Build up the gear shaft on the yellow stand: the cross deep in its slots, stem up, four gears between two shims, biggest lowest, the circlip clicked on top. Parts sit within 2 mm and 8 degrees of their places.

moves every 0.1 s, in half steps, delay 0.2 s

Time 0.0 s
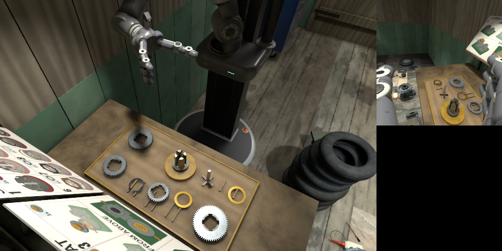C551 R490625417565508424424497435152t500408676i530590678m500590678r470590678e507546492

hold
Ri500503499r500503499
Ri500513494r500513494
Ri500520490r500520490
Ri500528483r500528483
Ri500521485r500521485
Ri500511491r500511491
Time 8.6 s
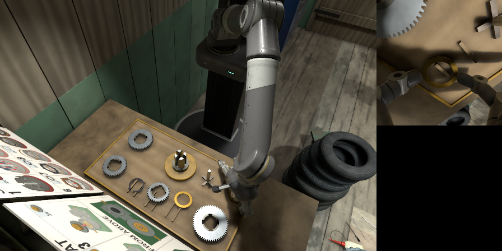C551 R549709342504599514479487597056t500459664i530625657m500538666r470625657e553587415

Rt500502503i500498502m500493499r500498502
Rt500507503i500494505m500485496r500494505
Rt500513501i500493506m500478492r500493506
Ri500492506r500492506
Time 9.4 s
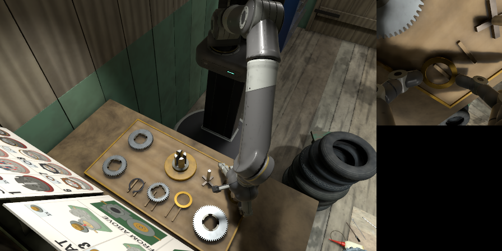C551 R549709342504599515479486597051t500461663i530615664m500536661r470615664e553587414

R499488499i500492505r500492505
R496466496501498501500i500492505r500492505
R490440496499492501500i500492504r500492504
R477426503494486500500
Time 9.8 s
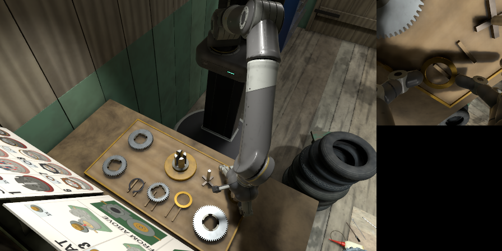C551 R549709342504599515479486597051t500461663i530607670m500536661r470607670e553587415

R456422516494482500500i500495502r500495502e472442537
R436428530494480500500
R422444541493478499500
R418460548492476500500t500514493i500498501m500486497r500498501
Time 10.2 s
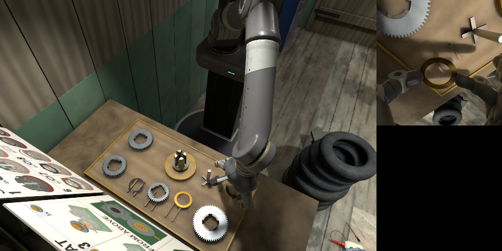C551 R544694343502599512470489595051t500461663i530597675m500535661r470597675e550577421

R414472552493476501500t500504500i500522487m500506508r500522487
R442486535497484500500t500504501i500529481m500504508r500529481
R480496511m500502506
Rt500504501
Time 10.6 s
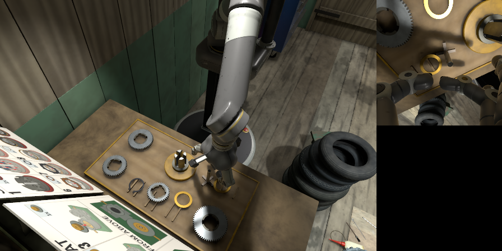C551 R528684352501600506455495589009t500479655i530596676m500510652r470596675e542564432

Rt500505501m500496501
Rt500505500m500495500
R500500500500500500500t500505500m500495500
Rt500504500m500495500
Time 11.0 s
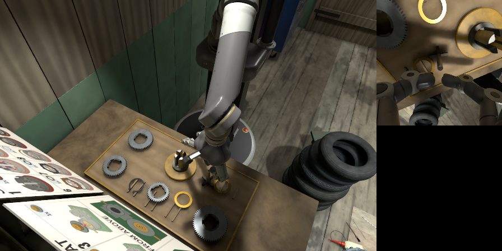C551 R523683355501600506451495587008t500482658i530624657m500513660r470624657e541563433

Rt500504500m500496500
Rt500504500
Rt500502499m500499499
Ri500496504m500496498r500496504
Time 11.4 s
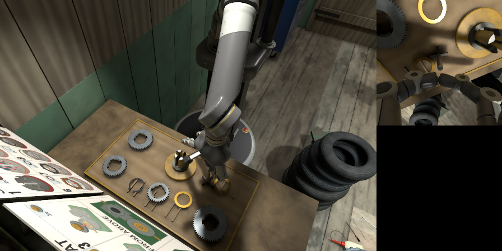C551 R523683355501600506451495587000t500486658i530624657m500509660r470624657e541564433

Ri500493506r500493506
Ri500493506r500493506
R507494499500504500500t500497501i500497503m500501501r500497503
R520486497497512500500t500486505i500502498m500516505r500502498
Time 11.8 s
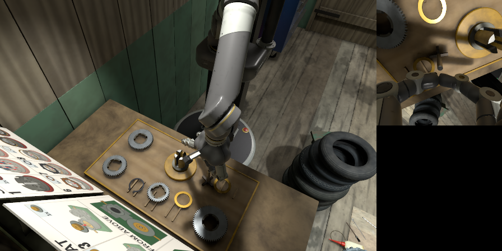C551 R523683355501600506451495587000t500488658i530623658m500508660r470623658e541564433

R538494493496522501500t500477506i500506495m500529507r500506495
R552514490496532501500t500474506i500506495m500529506r500506495
R549538490496536501500
R538554493496536501500
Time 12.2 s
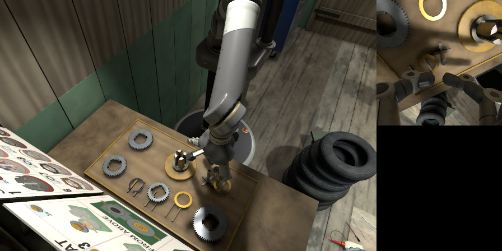C551 R528682354501600504460497591021t500477662i530621661m500521665r470621661e544563434

R524554496496530501500
R511546497496522501500t500498501
R503528500497512500500
R500510503
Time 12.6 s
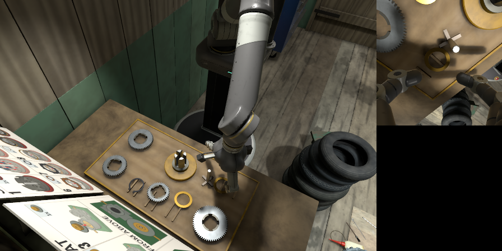C551 R536692352500600501485499599057t500459665i530625657m500539668r470625657e550566431

hold
R500500500500500500500
hold
R500514500
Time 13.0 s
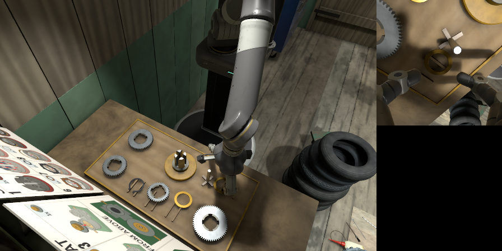C551 R537696352500600500491500600058t500458666i530625657m500539668r470625657e551567429

R500532500
R501542499
R501538499499500501500
R501528501
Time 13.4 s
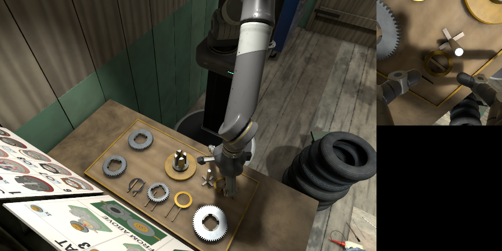C551 R537699352500600500491500600058t500458666i530625657m500539668r470625657e551569428

R501518501
R500514500
R500514500
R500510500
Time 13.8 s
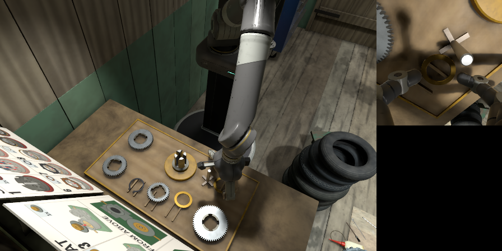C551 R537706352500600500491500600058t500458666i530625657m500539668r470625657e551572425

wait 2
Rt500501499m500498498
R499502501t500503498m500496499
Rt500509496i500497503m500488497r500497503
R500502500t500502499i500499500m500497499r500499500
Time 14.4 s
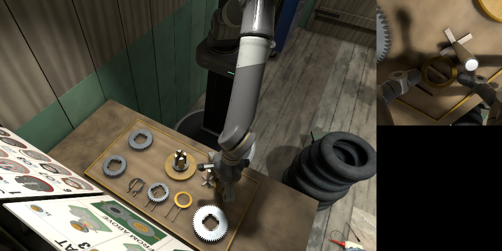C551 R537708351500600500491500600058t500458666i530625657m500539668r470625657e551573424

Rt500502500i500498501m500496499r500498501
Rt500501500i500497502m500497499r500497502
Ri500495504m500496498r500495504
Rt500503499i500495504m500494498r500495504
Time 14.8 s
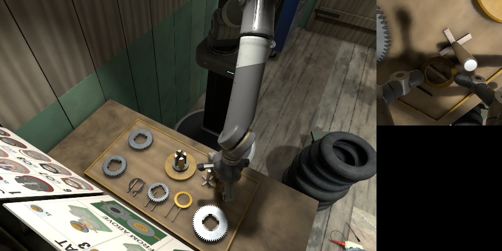C551 R537708352500600500491500600049t500463663i530622659m500535666r470622659e551573424

Rt500504498i500494505m500493497r500494505
Rt500505498i500494505m500492497r500494505
Rt500506497i500494505m500491496r500494505
R500500500i500493504m500490496r500493504
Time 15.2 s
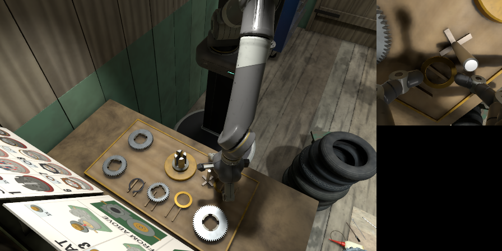C551 R537708352500600500491500600050t500462663i530618662m500535665r470618662e551573424

Rt500507497i500496503m500489496r500496503
Rt500508497i500496502m500488496r500496502
Ri500497502r500497502
Rt500509497i500496502m500487495r500496502
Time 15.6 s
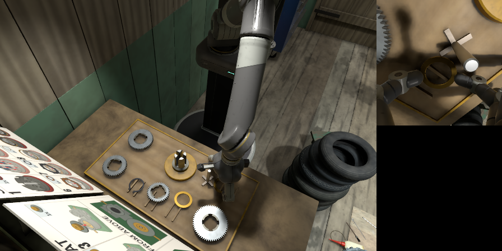C551 R537709352500600500491500600050t500462663i530609669m500535665r470609669e551573424

Rt500510496i500497502m500486494r500497502
Ri500496502m500485494r500496502
hold
Rt500512495i500496502m500483493r500496502
R500498500
Rt500513495i500496502m500481493r500496502
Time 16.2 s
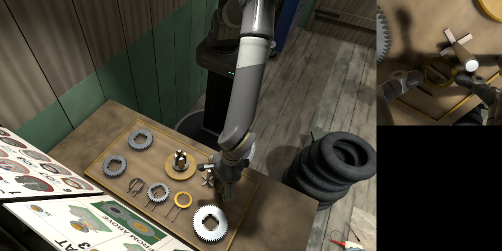C551 R537709351500600500491500600050t500462663i530602673m500535664r470602673e551573424

R500494500
R500484500t500514494i500496502m500480492r500496502
R499468501
R499446501500496500500i500497502r500497502
R497424503500490500500
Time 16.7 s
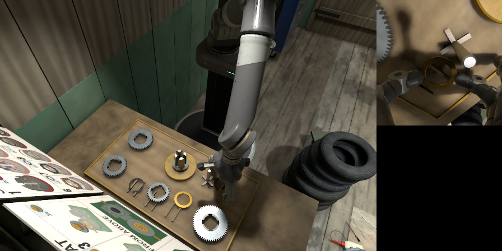C551 R537706351500600500491500600050t500462663i530598675m500535664r470598675e551573425

R492406506500484500500
R483398509501480499500e479456547
R470396513503478500500e473458547
R460400520501478501500
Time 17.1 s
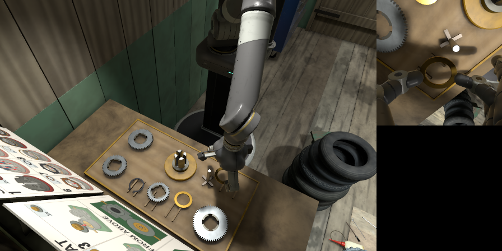C551 R536688352500600499482501598050t500462663i530596676m500535664r470596676e551565432

R448410527500476500500
R432424534503476500500
R415450540503478500500
R408480544503476500500
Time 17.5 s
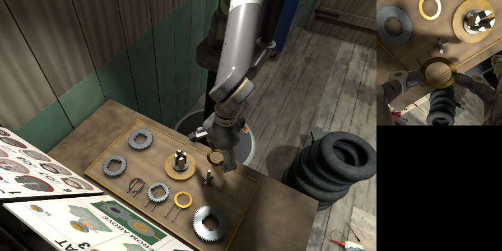C551 R526667357500600499464501593050t500462663i530596676m500535664r470596676e545555444

R411518547503476500500
R418550540500478500500
R438574531500480500500
R459582521501484501500
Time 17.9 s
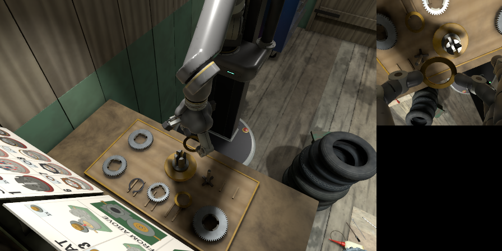C551 R507666367500600500448500585050t500462663i530596676m500535664r470596676e538552450

R479572510499488501500
R493554504499490501500
R497528503
R499508501
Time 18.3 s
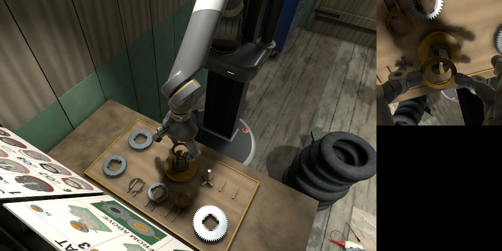C551 R499682371500600500438500578050t500462663i530596676m500535664r470596676e532555445

hold
hold
R500510500500500497500
R500522500500500494500
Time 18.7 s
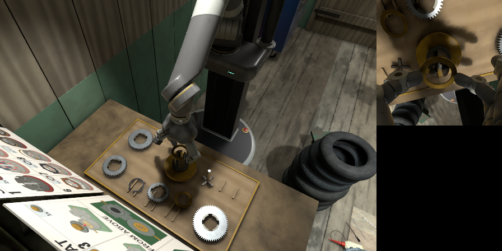C551 R498685371499600500437500578050t500462663i530596676m500535664r470596676e532556444

R500524500
R500520500
R500522500
R500530500
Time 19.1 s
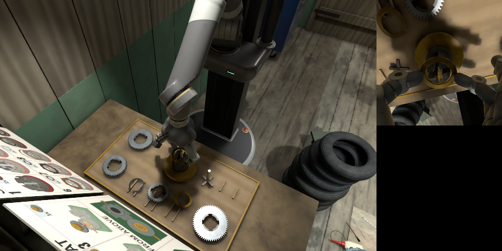C551 R498688371502600500437501578050t500462663i530596676m500535664r470596676e530558442

R500538500
R500540500
R500538500
R500534500
